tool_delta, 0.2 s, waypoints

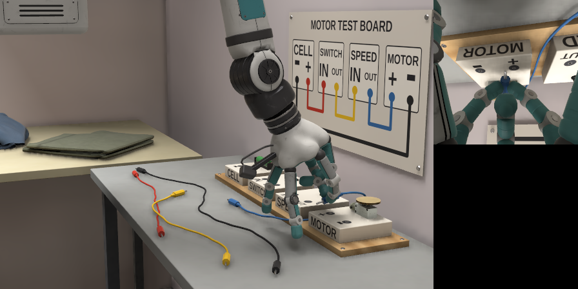R 190 308 1085, 50 86 12, 55 -42 72, 76, tips 0 -107 138, 111 -36 129, 7 6 142, 13 -17 93, -9 -5 143. Base. Camera 383, 0 20 98, 100 1 0

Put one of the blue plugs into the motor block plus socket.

R503477468505499521497t500500500i500500500m489491490r500500500l512508491 B500500500
